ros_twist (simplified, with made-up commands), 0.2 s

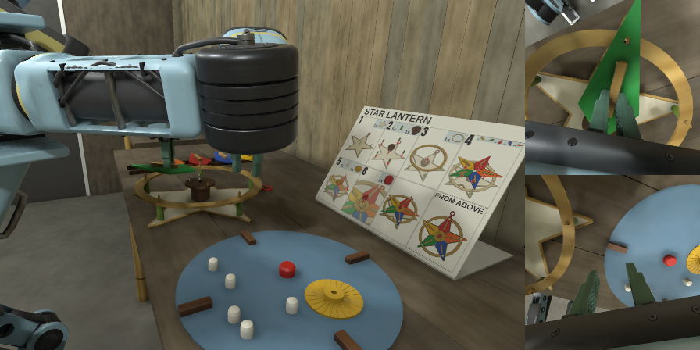R 427 -335 155, 0 -1 -100, 21 -98 1, 38. L 434 -20 102, -1 -1 -100, 81 58 -1, 11. Base. Camera -9 -780 338, 70 65 -30, 68 -73 3

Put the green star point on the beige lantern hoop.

right_twist: {linear: {x: 0.000, y: 0.000, z: 0.000}, angular: {x: 0.00, y: 0.00, z: 0.00}}
right_gripper: {position: 0.038}
left_twist: {linear: {x: 0.000, y: -0.001, z: -0.009}, angular: {x: -0.02, y: -0.01, z: 0.00}}
left_gripper: {position: 0.000}
cmd_vel: {linear: {x: 0.000, y: 0.000}, angular: {z: 0.00}}
